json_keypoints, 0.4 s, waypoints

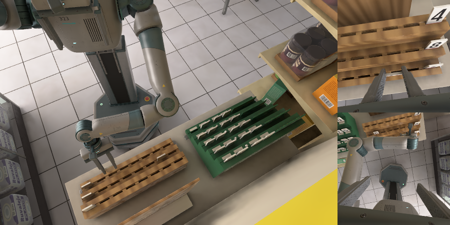R 359 52 643, 0 0 -100, 0 -100 0, 128. L 632 1 115, 41 14 -90, 35 -94 1, 43. Base. Camera 867 236 1150, -42 7 -90, 14 99 1
{"right": {"points": [359.3, 51.5, 762.6, 358.9, 125.6, 642.6, 358.9, -22.4, 642.6]}, "left": {"points": [582.9, -15.9, 223.1, 643.1, -28.2, 115.3, 621.4, 30.7, 114.7]}, "base": [0.0, 0.0, 0.000]}

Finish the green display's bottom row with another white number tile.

{"right": {"points": [358.8, 52.8, 762.6, 358.6, 126.8, 642.6, 358.6, -21.2, 642.6]}, "left": {"points": [512.8, 132.3, 245.2, 571.1, 125.2, 137.3, 552.6, 174.7, 137.0]}, "base": [0.0, -0.1, 0.000]}
